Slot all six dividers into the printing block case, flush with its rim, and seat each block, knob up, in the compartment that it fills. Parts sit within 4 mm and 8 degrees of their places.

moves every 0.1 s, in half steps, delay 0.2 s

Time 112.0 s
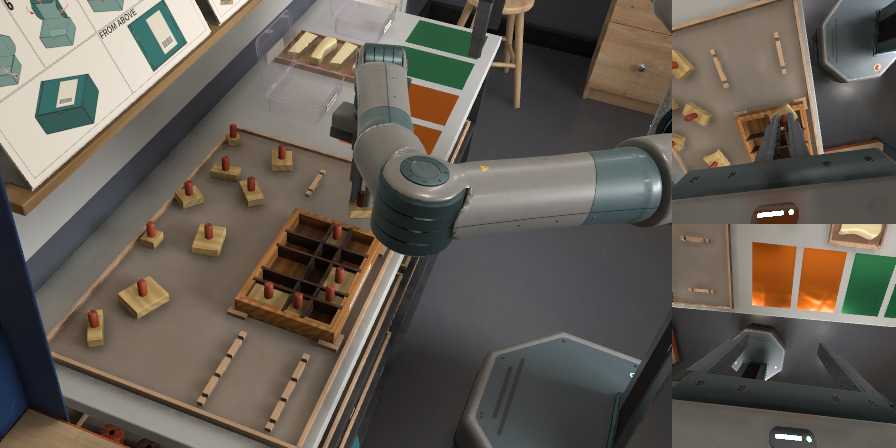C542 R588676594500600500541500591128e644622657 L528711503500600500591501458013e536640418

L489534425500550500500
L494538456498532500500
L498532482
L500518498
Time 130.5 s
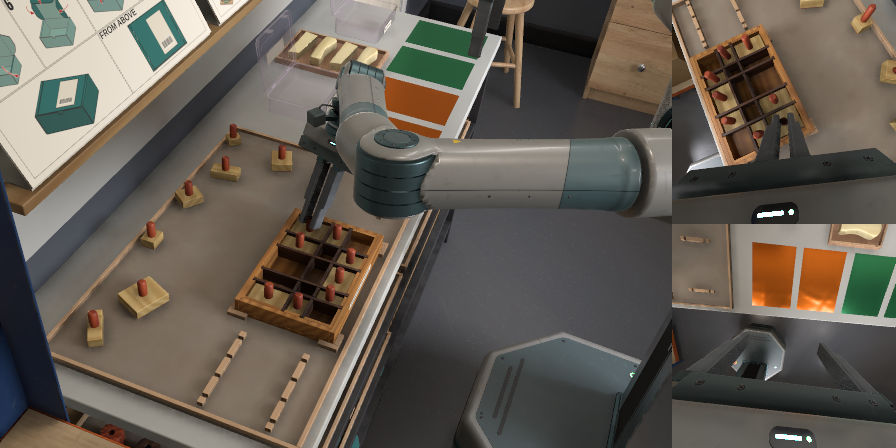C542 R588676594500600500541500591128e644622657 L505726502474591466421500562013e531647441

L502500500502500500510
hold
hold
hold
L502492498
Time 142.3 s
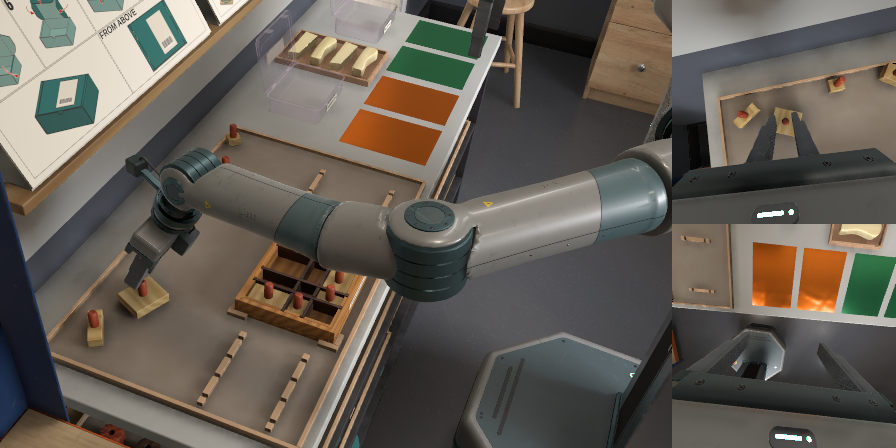C542 R588676594500600500541500591128e644622657 L437721459461590517540500591028e539649409

hold
L504496502
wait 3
L502508502
L502520502
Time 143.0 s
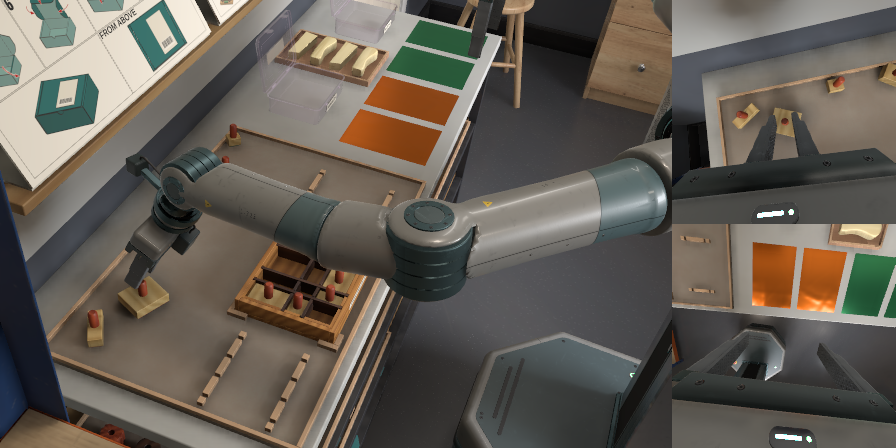C542 R588676594500600500541500591128e644622657 L437721459461590517540500591028e539649409

L502530502
L502530502500498500500
L502522502
L504512500
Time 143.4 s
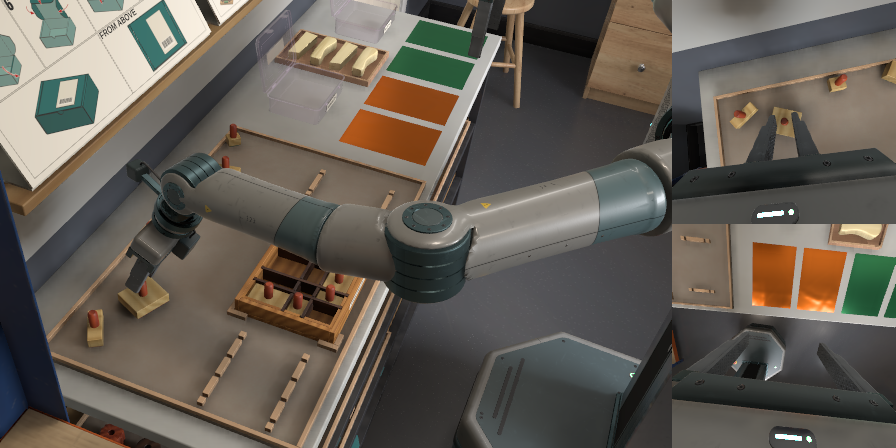C542 R588676594500600500541500591128e644622657 L437724459461591517540500591028e539651410

hold
L502498500
hold
L502498502500500500471
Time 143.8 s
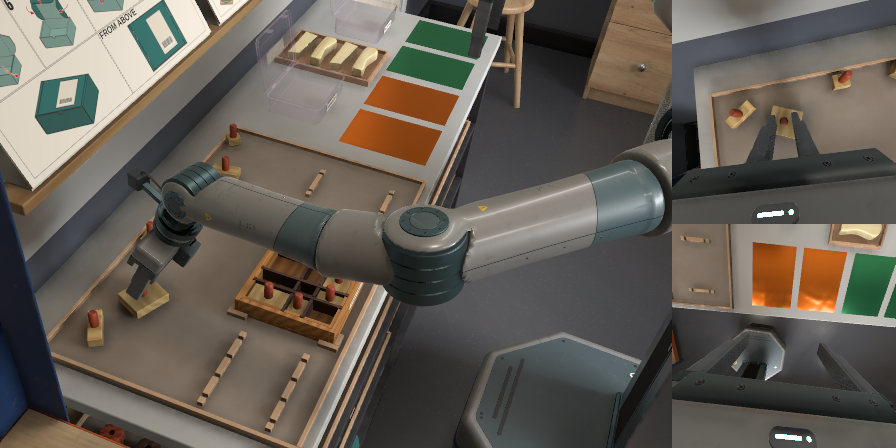C542 R588676594500600500541500591128e644622657 L437727459461591517540500592028e539652410

hold
hold
hold
L502494500
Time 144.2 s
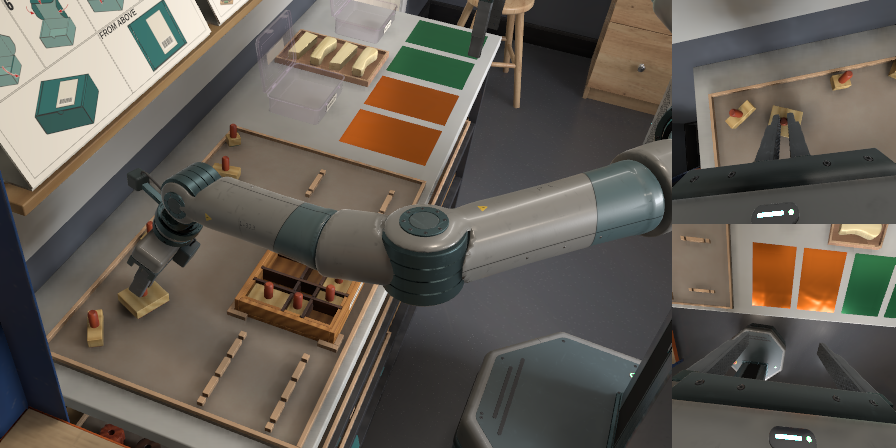C542 R588676594500600500541500591128e644622657 L437728459461591517540500592013e539653410

L502486500
L504474502500502500500
L510452503500506500500
L523434508500514500500
L550428517500530500500e515468464
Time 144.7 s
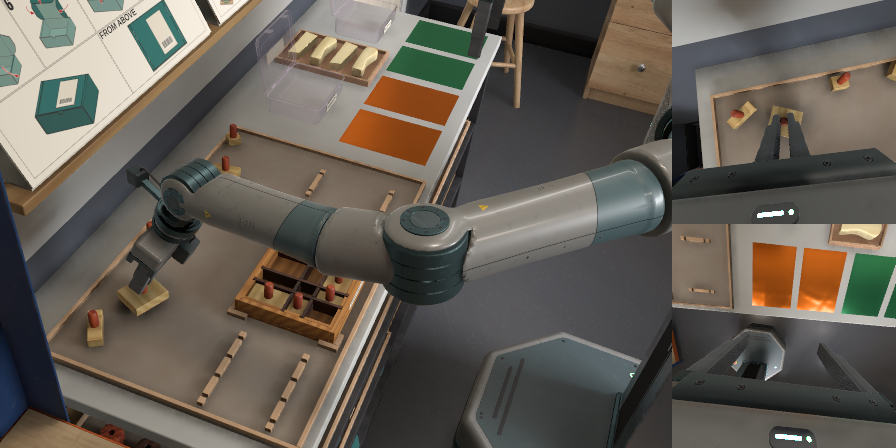C542 R588676594500600500541500591128e644622657 L437725460461591517540500592013e539652410

L577432527500546500500e523470450
L600454535500558500500
L612474539500562500500
L618490541500564498500
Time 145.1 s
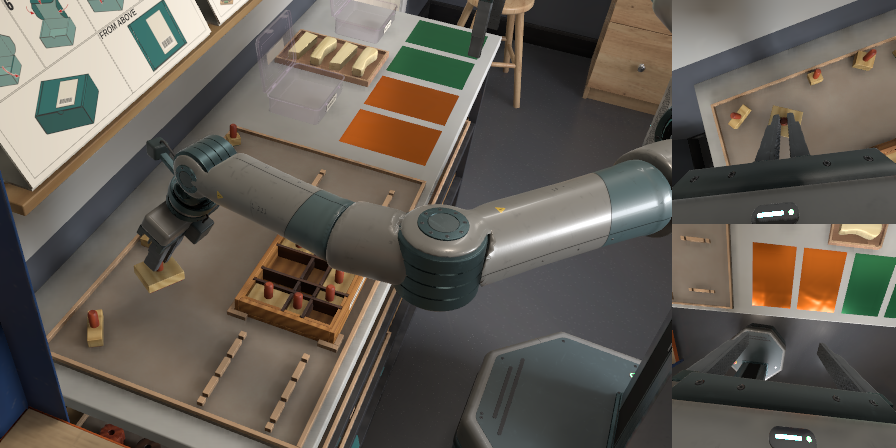C542 R588676594500600500541500591128e644622657 L446713463465590524558500582013e542646403

L621496543500564498500
L621500543500564498500
L621500543502564498500e519504472
L621502543500564498500e514504481
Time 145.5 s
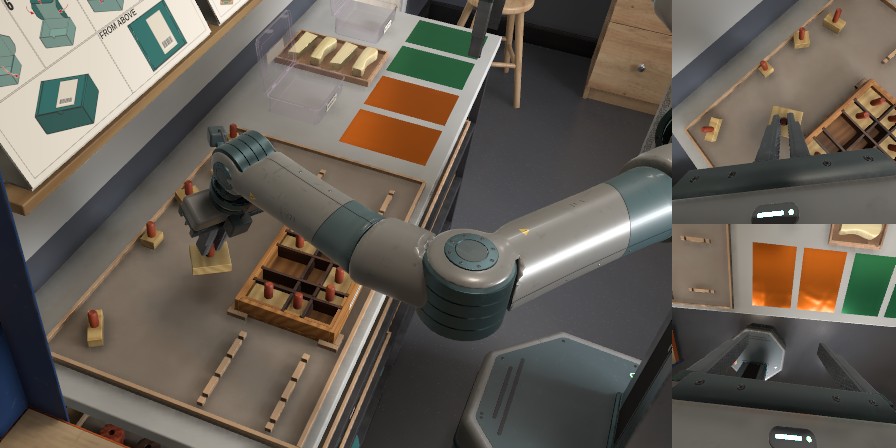C542 R588676594500600500541500591128e644622657 L467711470477591535584501554013e548646393

L619504543500562498500e509500487
L604514536500556498500
L585522530502548498500
L554526519502532498500
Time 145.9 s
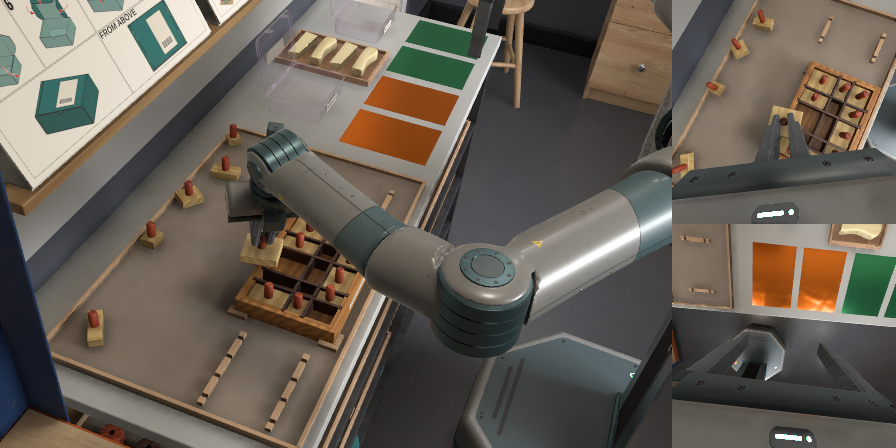C542 R588676594500600500541500591128e644622657 L488712477492591541598501518013e551647387

L529524509
L511516505500504500500
hold
L502500502
